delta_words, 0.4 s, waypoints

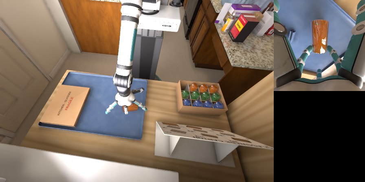R -52 677 345, 0 100 -2, -51 -1 -86, 158, tips 0 -118 127, 111 -36 129, 19 27 154, -69 95 129, -29 -9 153. Base. Camera 1552, 1 83 56, 100 -2 0

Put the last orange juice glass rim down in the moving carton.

R right 39 up 20 away 17 tipaway 1 tipleft 2t500500500i500500500m496496499r500500499l505503498 B500500500
